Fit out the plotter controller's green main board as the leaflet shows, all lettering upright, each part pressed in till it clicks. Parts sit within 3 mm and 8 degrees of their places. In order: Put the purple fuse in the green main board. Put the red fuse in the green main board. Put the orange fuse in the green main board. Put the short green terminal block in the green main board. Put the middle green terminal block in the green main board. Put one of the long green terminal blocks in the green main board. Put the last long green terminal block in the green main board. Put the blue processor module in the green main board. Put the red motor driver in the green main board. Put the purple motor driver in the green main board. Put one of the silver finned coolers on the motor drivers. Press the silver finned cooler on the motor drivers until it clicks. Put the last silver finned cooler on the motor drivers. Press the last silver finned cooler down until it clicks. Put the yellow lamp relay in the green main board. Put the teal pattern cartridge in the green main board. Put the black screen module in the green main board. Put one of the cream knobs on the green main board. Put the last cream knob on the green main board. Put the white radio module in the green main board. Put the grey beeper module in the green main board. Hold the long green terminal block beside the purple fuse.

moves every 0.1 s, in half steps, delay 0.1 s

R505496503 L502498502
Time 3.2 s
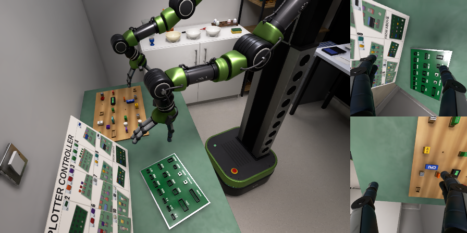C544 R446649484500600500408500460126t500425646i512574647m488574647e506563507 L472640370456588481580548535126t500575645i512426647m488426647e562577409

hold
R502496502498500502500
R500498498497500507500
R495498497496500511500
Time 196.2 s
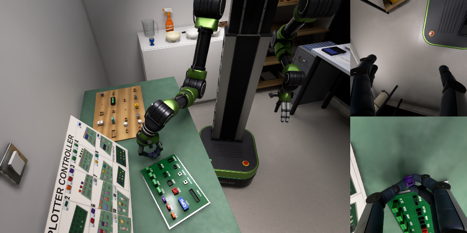C544 R466676378503600501594496534006t500488643i512515647m488507645e517645457 L641699457495593464513537592126t500575645i512426647m488426647e654625545

R506432491t500523487i500471484
R516414476502504498500t500524487i500470484
R535414440503508495500
R556428403507512493500
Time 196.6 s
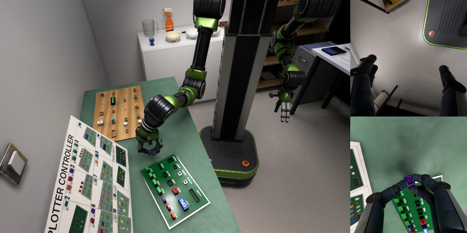C544 R467668376503600501594496533004t500489643i512515647m488505644e516643454 L641699457495593464513537592126t500575645i512426647m488426647e654625545

R572458373508516490500
R580486361508518488500
R573522375506516491500
R559548398503512493500
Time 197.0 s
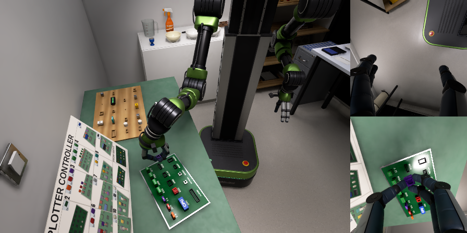C544 R477660359509600505596490526004t500489643i512515647m488505644e516633437 L641699457495593464513537592126t500575645i512426647m488426647e654625545

R540564435501508496500t500523488i500469483m500490496
R521566465
R509554486500504498500
R503534495
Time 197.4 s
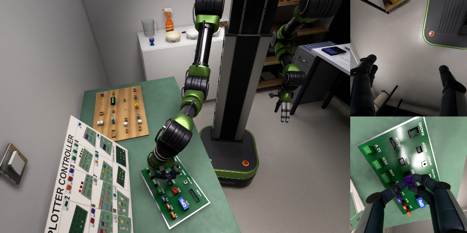C544 R485668345512599507597487520004t500489643i512515647m488505644e517625427 L641699457495593464513537592126t500575645i512426647m488426647e654625545

R502518500
hold
R501502504
hold
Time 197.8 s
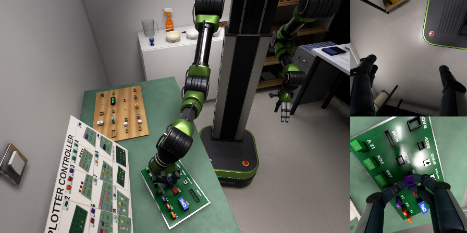C544 R485673344513599506597486519004t500489643i512515647m488505644e517625427 L641699457495593464513537592126t500575645i512426647m488426647e654625545

hold
Ri500468482m500491496
R500500502
R501502504
R501504504
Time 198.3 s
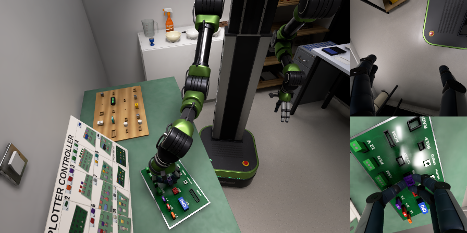C544 R485673345513599506597486519004t500489643i512515647m488505644e517625427 L641699457495593464513537592126t500575645i512426647m488426647e654625545

R501504504
hold
hold
hold
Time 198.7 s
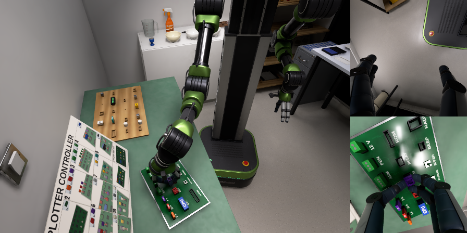C544 R485674345513599506597486519004t500489643i512515647m488505644e517625428 L641699457495593464513537592126t500575645i512426647m488426647e654625545

hold
R502500500
R502502500498500498500i500468481m500492497
R502504500
R500504502
R500504502
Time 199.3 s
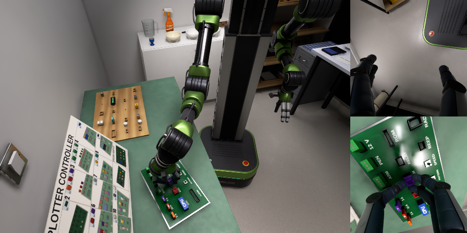C544 R485674345513599506597486519004t500489643i512515646m488506645e517626428 L641699457495593464513537592126t500575645i512426647m488426647e654625545

R500506502
R500508502
hold
hold
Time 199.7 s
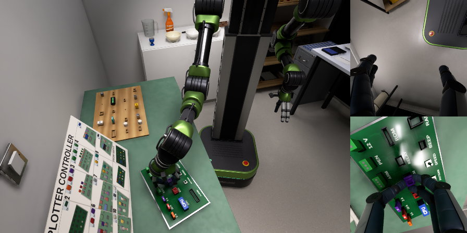C544 R485675344513599505597486519004t500489643i512515646m488505645e517626428 L641699457495593464513537592126t500575645i512426647m488426647e654625545

Rt500522488i500467480
hold
hold
R500506502
R498510502499500496500
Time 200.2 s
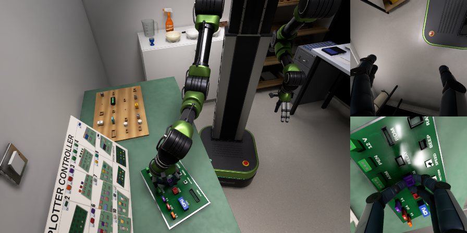C544 R485675344513599505597486519004t500489643i512514646m488505645e517626428 L641699457495593464513537592126t500575645i512426647m488426647e654625545

R498516502498500492500
R496520503498502490500
R496522503500502490500
R496524503500502490500t500521490
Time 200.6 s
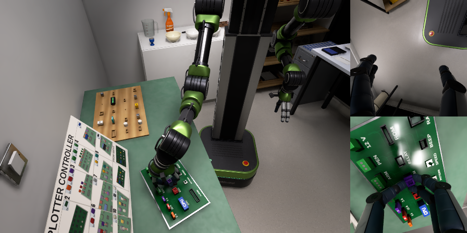C544 R485676344516599505597483519004t500489643i512515646m488505645e516625428 L642699457495593464513537592126t500575645i512426647m488426647e654625545

R496524503
R497524505499500494500
Rt500523487i500474489m500485491
hold
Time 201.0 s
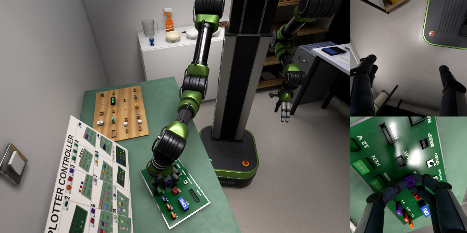C544 R485677344521598504596479519003t500490642i512516646m488505645e515624427 L642699457495593464513537592126t500575645i512426647m488426647e654625545

hold
Rt500521489i500471487
R501514504t500515493i500477491m500490495
R501504504t500505498i500492498m500497499
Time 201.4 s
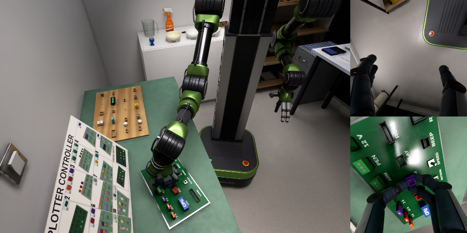C544 R485678344521598503596479519002t500492641i512518647m488504643e515625428 L642699457495593464513537592126t500575645i512426647m488426647e654625545

R501496504t500499500i500501500m500501500
R500494502t500498500i500502500m500502500
R502494500t500500499i500499500m500499500
Rt500499500i500500499m500501500
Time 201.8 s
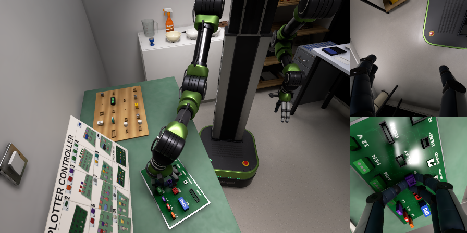C544 R485677344521598504596478519006t500490641i512520648m488506644e515625428 L641699457495593464513537592126t500575645i512426647m488426647e654625545

R502496500500500500500t500493501i500505499m500508500
Rt500487503i500506499m500517501
Rt500484504m500518502
Rt500483504i500501500m500511502
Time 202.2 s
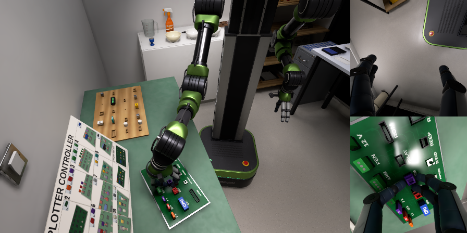C544 R485677344521598504596478519019t500484642i512524647m488516645e515624427 L641699457495593464513537592126t500575645i512426647m488426647e654625545

Rt500484503i500498500m500504501
Rt500484503m500500501
Rt500485503
Rt500485503
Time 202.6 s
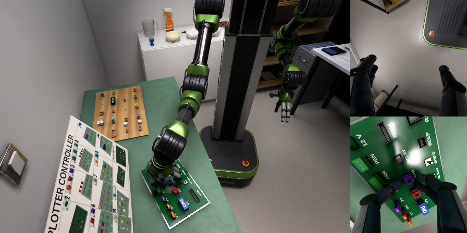C544 R486676344521598504596479519030t500477644i512523647m488523646e515624427 L642699457495593464513537592126t500575645i512426647m488426647e654625545

R494506501
Rt500486503
Rt500486503
R494502501 L498494500
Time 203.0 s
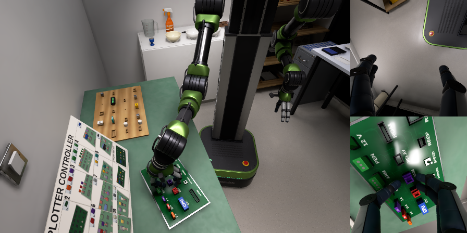C544 R486676344521598504596479519031t500475645i512523647m488523647e515624427 L642699457495593464513537592126t500575645i512426647m488426647e654625545

R494490501t500486502e498482500 L498482500e500482500
R494472501e498464500 L498464500e500464500
R494456501t500489501e498448500 L498448500e500450500
R494446501t500493500e498442498 L498446502e500444500
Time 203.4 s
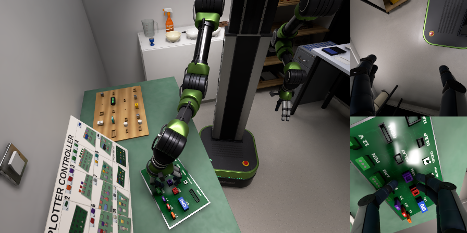C544 R485673343521598504596479519040t500466647i512523647m488523647e515622427 L641695457495593464513537592126t500575645i512426647m488426647e654623545

R499452504t500499500e498450500 L500454502e500452500
R501468504t500509499 L503472504
Rt500513499 L502486502
hold
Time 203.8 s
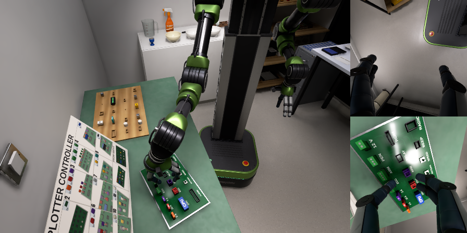C544 R485667344521598504596478519039t500467647i512523647m488523647e515614427 L641689457495593464513537592126t500575645i512426647m488426647e653615545

Rt500507499
Rt500503499
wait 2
R498488511500502502500
R494478522500506502500t500503500i500497500m500497500
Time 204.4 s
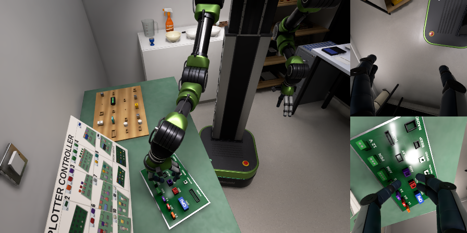C544 R485666344521598504596478519030t500476645i512523647m488523647e515614427 L641688457495593464513537592126t500575645i512426647m488426647e653615545

R485474546501510504500t500507498i500494498m500494498
R474478575501512504500t500502500i500498500m500498500 L500500502
R462486606503512504500t500509497i500492498m500492498
R451492632503512504500t500498501i500501501m500501501
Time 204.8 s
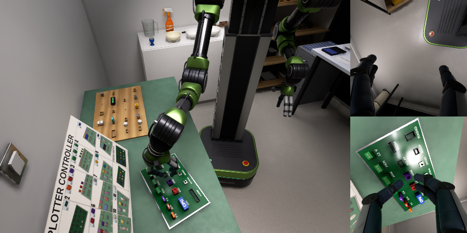C544 R483663349520598503597480515022t500480644i512519646m488519646e515618431 L641688457495593464513537592126t500575645i512426647m488426647e653615545

R445494650503512504500
R443496661503512504500
R442498665503512504500
R440498665503510504500
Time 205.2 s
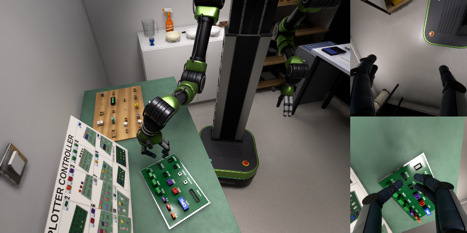C544 R474662371518598503598482508023t500479645i512519647m488519647e515629447 L641688457495593464513537592126t500575645i512426647m488426647e654615545

R440498667504510501500
R440498667504510501500
R440500667505510503500
R440500667503508504500
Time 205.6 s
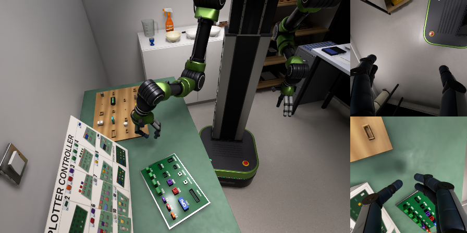C544 R464662397517599503599483502024t500479645i512520647m488520647e515637463 L641688457495593464513537592126t500575645i512426647m488426647e653615545

R440500665503508504500
R440500665503508504500
R440502665505510503500
R440502665505510503500
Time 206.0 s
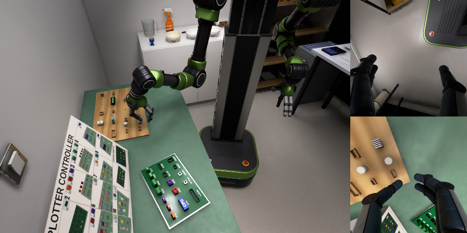C544 R454662424516599503599485497024t500479645i512520647m488520647e518641477 L641688457495593464513537592126t500575645i512426647m488426647e653615545

R440502665505510503500
R440502665503510504500
R441504663503512504500
R442504659503512505500
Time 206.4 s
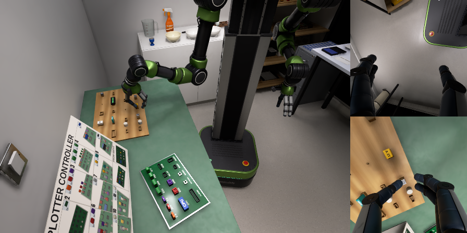C544 R444663450515599503599486491024t500479645i512520647m488520647e521643485 L641688457495593464513537592126t500575645i512426647m488426647e653615545

R448508647505514505500
R453514630505514505500
R465524599505512505500
R475532568505510503500
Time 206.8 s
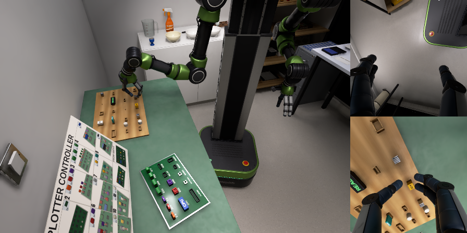C544 R435664474513599504598488484024t500479645i512520647m488520647e521643490 L641688457495593464513537592126t500575645i512426647m488426647e653615545

R487530537
R495522517502504502500
R499512506
hold
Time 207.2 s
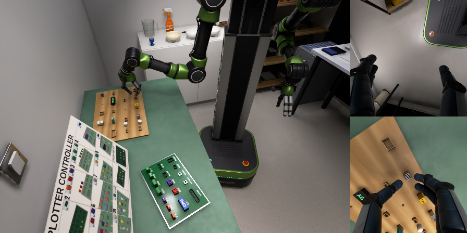C544 R431669483512599505597489479024t500479645i512520647m488520647e521643491 L641688457495593464513537592126t500575645i512426647m488426647e653615545

hold
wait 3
R502500498
hold
hold
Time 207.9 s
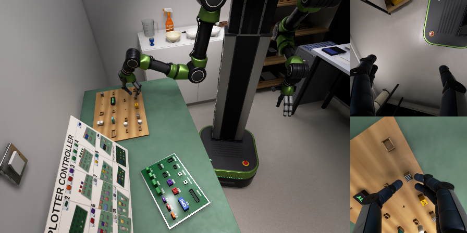C544 R431670483511599505597490479024t500479645i512520647m488520647e521643491 L641688457495593464513537592126t500575645i512426647m488426647e654615545

hold
R504508497
R503518495
R503528495
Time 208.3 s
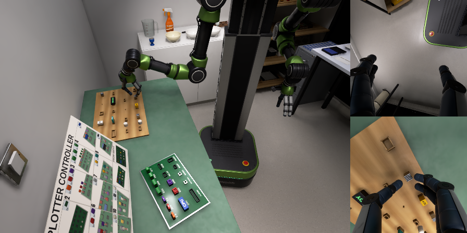C544 R431670483511599505597490479024t500479645i512520647m488520647e522643491 L641688457495593464513537592126t500575645i512426647m488426647e654615545

R502532498t500504500i500496500m500496500
R500528500t500505500i500495500m500495500
R502520500t500505500i500495500m500495500
R500512500t500505500i500495500m500495500
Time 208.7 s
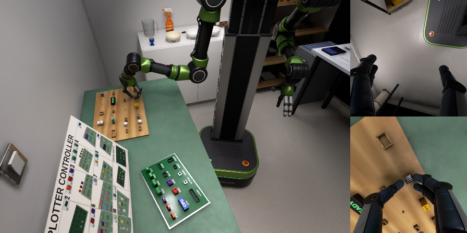C544 R431675483512599505597490479017t500482645i512516647m488516647e523643491 L641688457495593464513537592126t500575645i512426647m488426647e654615545

Rt500505500i500495500m500495500
Rt500505500i500495500m500495500
R502500500t500499500i500500499m500495500
Rt500499500i500500499m500495500
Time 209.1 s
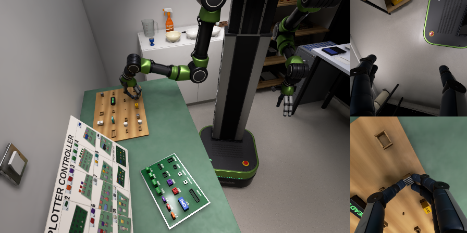C544 R431676483511599505597490479009t500486646i512514648m488511647e523643491 L641688457495593464513537592126t500575645i512426647m488426647e654615545

Rm500494500
Rt500504499i500497499m500498499
Rt500509497i500493498m500496498
Rt500513495i500490497m500494496
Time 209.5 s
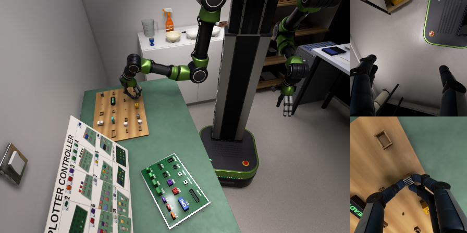C544 R431676483511599505597490479007t500486646i512514647m488506646e524643491 L641688457495593464513537592126t500575645i512426647m488426647e654615545

Rt500512495i500488496m500494497
Ri500486495m500495497
Rm500497499
R502488500500498500500t500515493i500480492m500493497
